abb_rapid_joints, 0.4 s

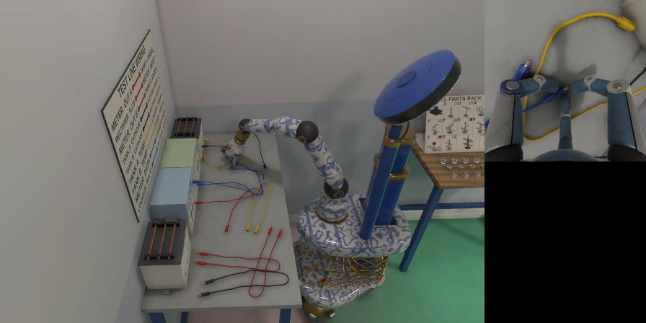R joints -3 23 -39 94 23 47 40, 554 -246 11, 35 -15 -92, 8 -98 19, 23, tips 0 -20 133, 17 9 132, -16 10 133. Torso joints 289. Base. Camera 474 1165 1134, 1 -78 -63, -100 1 -3
MoveAbsJ [-2.6,22.8,-38.8,93.8,23.3,47.3,39.6], vmax, fine, tool0;
g_MoveTo 22.8;
Set_thumb [0.0,-20.1,133.1];
Set_index [16.5,9.2,132.2];
Set_middle [-16.2,10.3,132.6];
Set_torso [288.5];
Set_base [0.0,0.0,0.0];

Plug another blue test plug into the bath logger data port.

MoveAbsJ [-4.7,18.4,-40.0,96.6,21.2,46.1,40.7], vmax, fine, tool0;
g_MoveTo 23.2;
Set_thumb [0.0,-19.7,133.2];
Set_index [16.9,9.3,132.4];
Set_middle [-16.4,10.6,132.8];
